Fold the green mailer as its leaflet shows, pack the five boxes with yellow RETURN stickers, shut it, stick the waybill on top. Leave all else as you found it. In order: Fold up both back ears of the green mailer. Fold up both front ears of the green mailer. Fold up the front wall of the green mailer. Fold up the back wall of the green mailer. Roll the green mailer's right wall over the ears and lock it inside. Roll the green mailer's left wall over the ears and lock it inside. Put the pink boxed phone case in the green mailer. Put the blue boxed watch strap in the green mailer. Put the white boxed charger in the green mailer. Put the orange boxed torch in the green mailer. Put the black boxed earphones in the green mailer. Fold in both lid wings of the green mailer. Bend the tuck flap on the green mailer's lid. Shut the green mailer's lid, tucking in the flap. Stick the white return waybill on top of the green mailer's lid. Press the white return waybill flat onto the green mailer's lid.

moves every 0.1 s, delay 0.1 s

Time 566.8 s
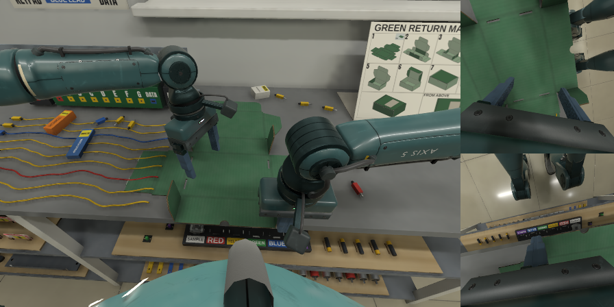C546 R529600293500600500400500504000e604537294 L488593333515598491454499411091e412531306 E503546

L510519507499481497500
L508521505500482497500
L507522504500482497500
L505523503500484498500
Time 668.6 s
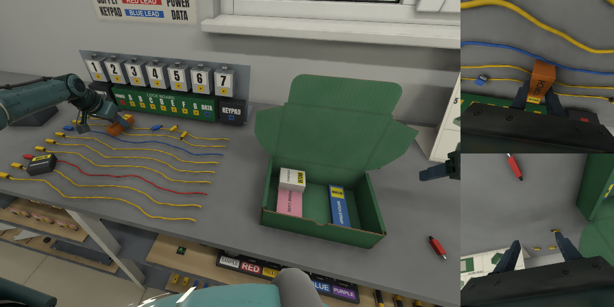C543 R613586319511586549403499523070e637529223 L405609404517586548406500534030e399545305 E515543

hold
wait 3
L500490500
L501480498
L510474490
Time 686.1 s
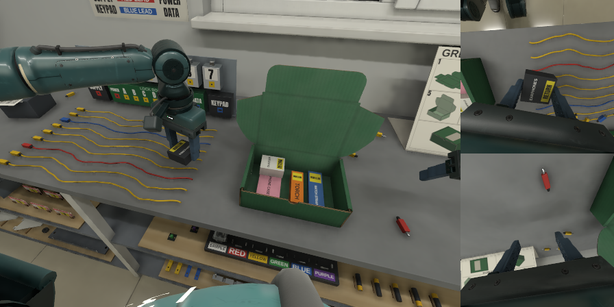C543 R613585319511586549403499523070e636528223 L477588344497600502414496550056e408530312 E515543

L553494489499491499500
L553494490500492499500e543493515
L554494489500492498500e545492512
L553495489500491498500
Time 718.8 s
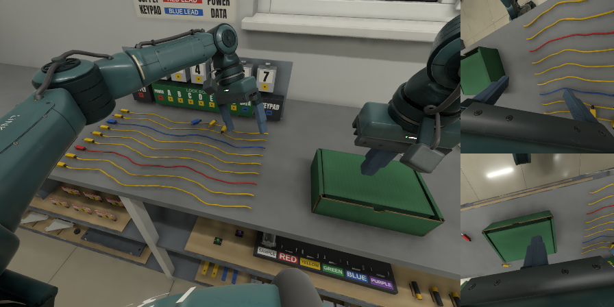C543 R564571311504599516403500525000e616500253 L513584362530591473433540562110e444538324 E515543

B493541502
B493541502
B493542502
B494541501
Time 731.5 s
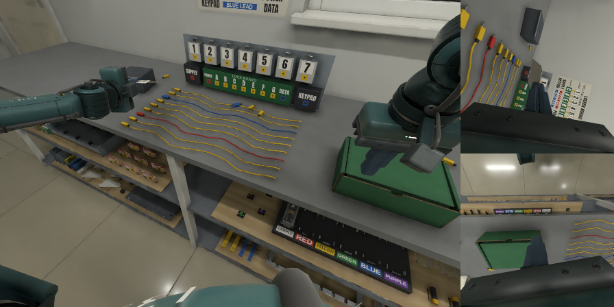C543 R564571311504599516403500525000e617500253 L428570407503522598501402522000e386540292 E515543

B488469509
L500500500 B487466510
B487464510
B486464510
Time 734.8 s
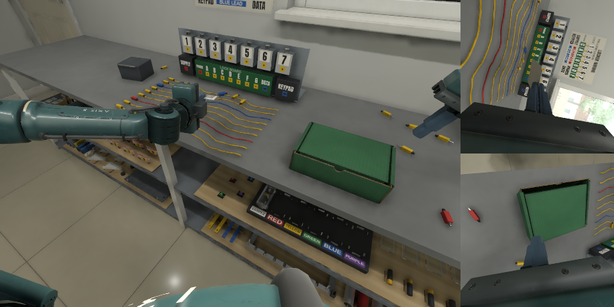C543 R608575343469594518418465545000e623521258 L484571385522521595505402521000e403542309 E515543

R506501504500501501500 L544501483500504500500
L545502483500504500500
R500500500500500500500 L545501483500504500500e535501516
L544501484500504500500
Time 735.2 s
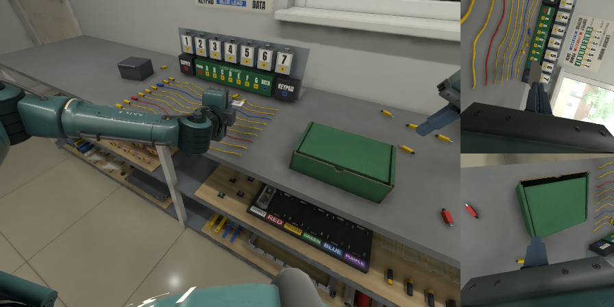C543 R611575345467593519420462546000e622522260 L503572378528521594506402521000e416543317 E515543

L544501484501504500500
L544502483500504500500
L545502483500504500500e538504508
L545502483500504500500e540503506
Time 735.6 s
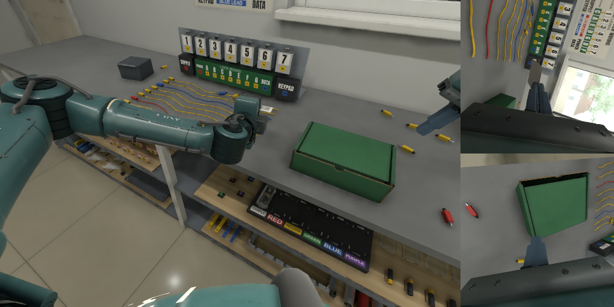C543 R611575345467593519419463546000e622522260 L522572371533521592507402520000e431544322 E515543

L544501483500504500500e540504504
L544503482500504500500e537504503
Re499499500 L544502482500505499500e538503501
L544501482500505500500
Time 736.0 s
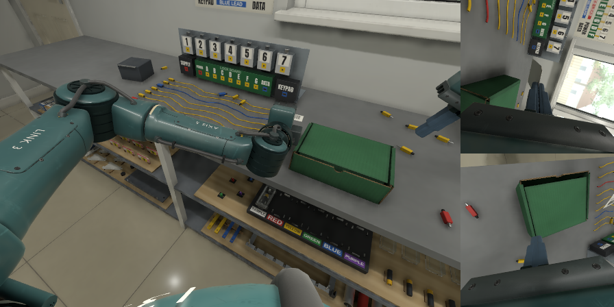C543 R611575345468593519419463546000e622522260 L541573364538521590508402520000e448546324 E515543

L544501482500504500500
L544504481500504500500
L541503483500505500500e534503493
L536501485501505500500e529500493
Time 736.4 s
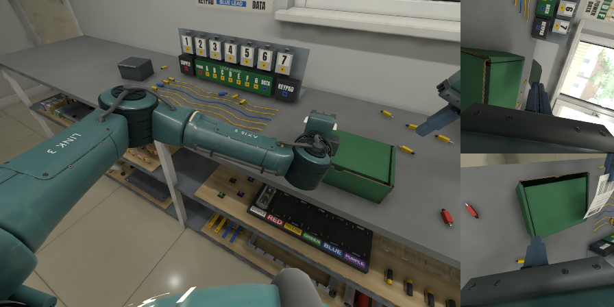C543 R611575345467593519419463546000e622522260 L560575356543521588509402519000e464549322 E515543

L530501487500504500500
L524502489500503500500
L517502492
L512502494
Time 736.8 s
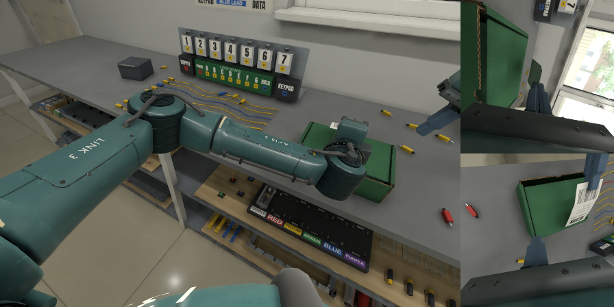C543 R611575345467593519419463546000e622521260 L573575351548521585510402518000e475549319 E515543

hold
L502500500
hold
hold
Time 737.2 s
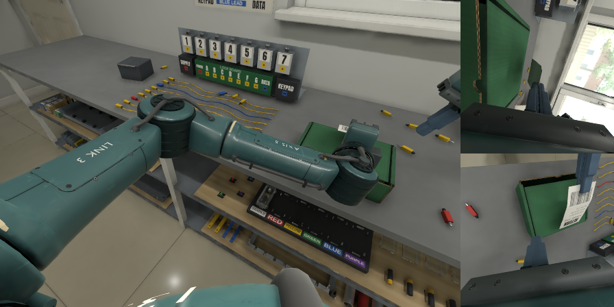C543 R611575345467593519419463546000e622521260 L576575350548521585510402518000e478550318 E515543

R492502505 L500510501
R482504512 L499518502
R472507518 L499520501
R466509521 L500516500
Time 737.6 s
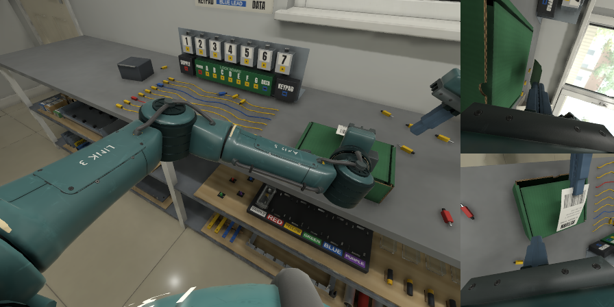C543 R607576348467593518419463546000e621522262 L576579350548521585511402518000e478552318 E515543

R461515524 L500515499e501506498
R460520525 L499515498e501505498
R466526521 L498514497e501506498
R477528514 L498511497
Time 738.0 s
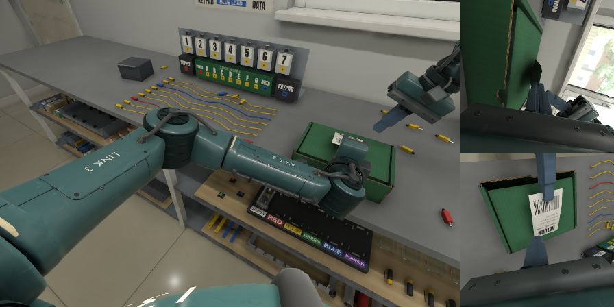C543 R592582357468593518419463546000e613524272 L576586350549521585510402518000e478555317 E515543

R487526508 L499507498
R494520504
R498516501
R500512501 L500500501499500499514
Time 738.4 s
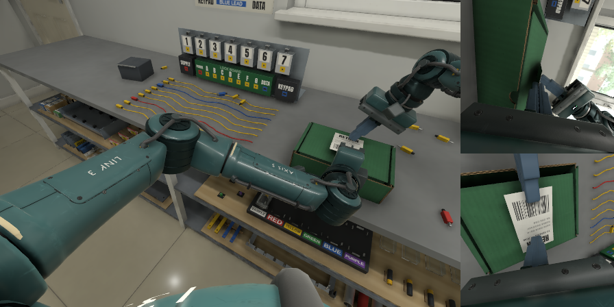C543 R585593361467593518419463546000e609530277 L575589349549521585511402518000e478557316 E515543

R500507500 L500500501499500499512
L500500500500500500500
hold
hold
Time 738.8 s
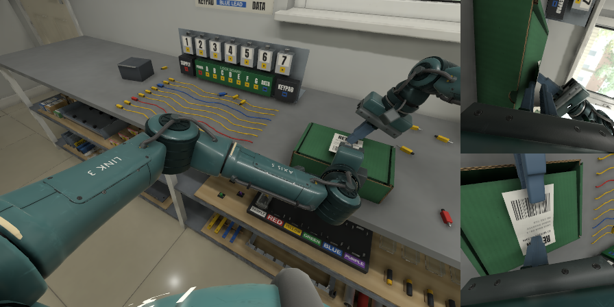C543 R585595362467593519420462546000e609531277 L576589349549521585510402518012e478558317 E515543

hold
L496499494
L492497488
L489496481
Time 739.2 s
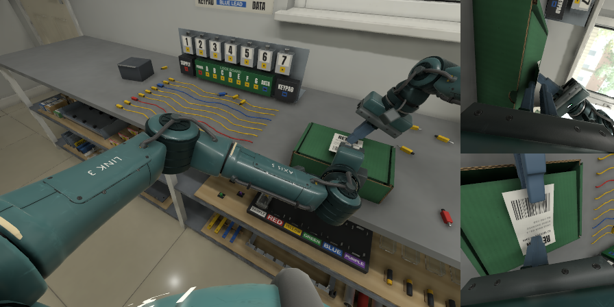C543 R585595361467593519420462546000e609531277 L575589348548521585510402518012e478557317 E515543

L487494480500500500533
L483492480e491494505
R500504500 L479488483
R500498500 L475484488
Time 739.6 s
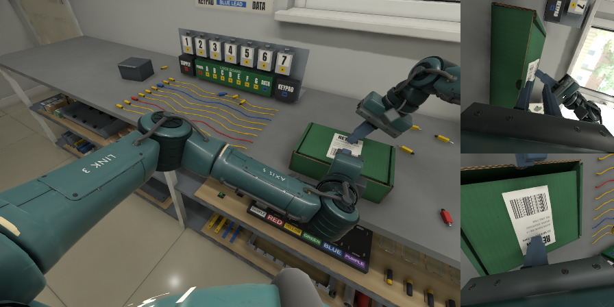C543 R585595362467593519420462546000e609531277 L569586340549521585510402518027e474556318 E515543

R499492498 L472481495
R493490488e509487490 L475483500
R487493477e516484483 L480485502
R488502480e513490485 L486489503
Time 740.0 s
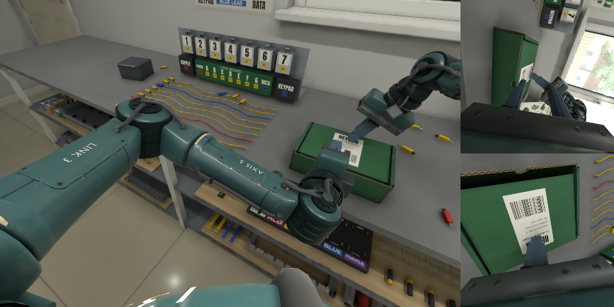C543 R584592359468593519419463546000e610528275 L559579336549521585510402518045e466552321 E515543

R494508489 L490493503
R498511496 L495497502
R500510499
R500506500 L500500500
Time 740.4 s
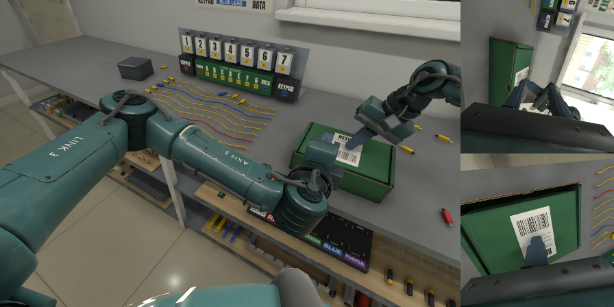C543 R581594353468593519420463546000e614526272 L554576337549521585510402518045e461550323 E515543

hold
R500500500
R499495498
R492493487
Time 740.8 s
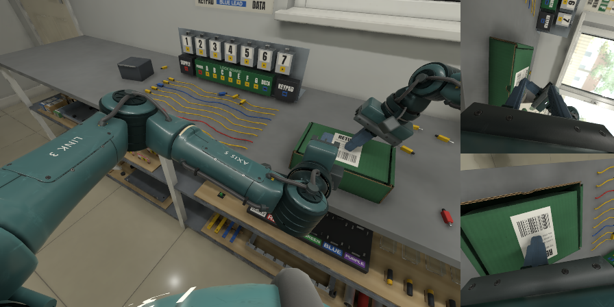C543 R580594353468593519420463546000e614526272 L554576337549521585510402518045e461550323 E515543

R486494476
R488500478
R494506488
R498509497
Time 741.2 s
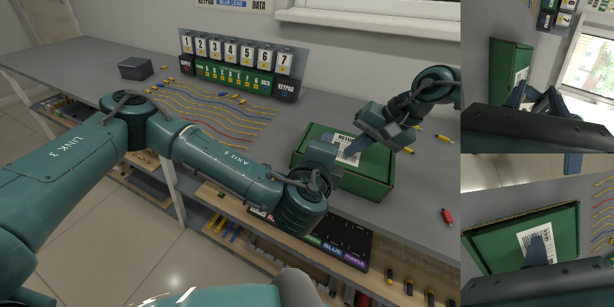C543 R576593346468593519420463546000e618523267 L554575337549521585510402518045e461550323 E515543

R499510499
hold
hold
R499499500
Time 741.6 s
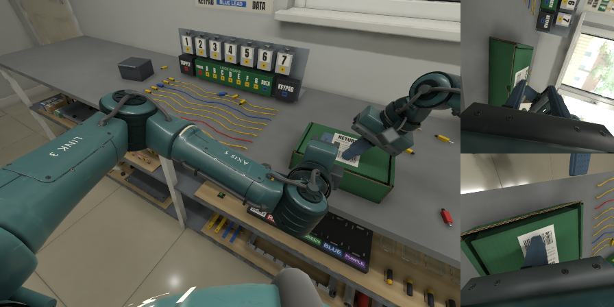C543 R576595345468593519420463546000e618524267 L554575337549520585510402518045e461550323 E515543

R500491499500499500540
R505479496500499500540e503489492
R512470491500500500540e507486486
R518467486500500500540e511486480
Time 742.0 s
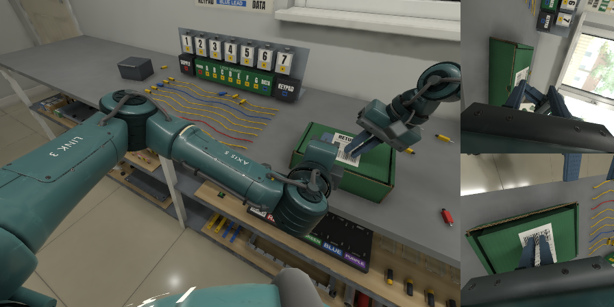C543 R577589344468593519419463545015e619522265 L554576337549521585510402518045e461550323 E515543

R522468481e513488476
R523471479e513490474
R522477480
R520482482
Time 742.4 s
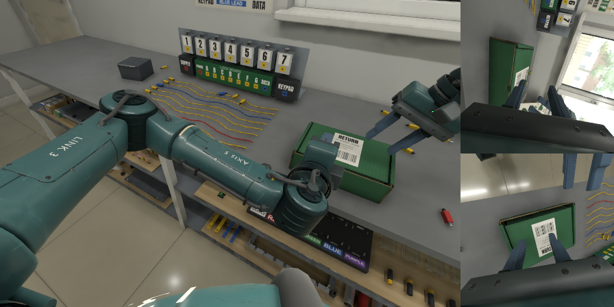C543 R586576337468593519419463545050e624517256 L554575337549521585510402518045e461550323 E515543

R516488485
R511492489
R508494492
R505497496
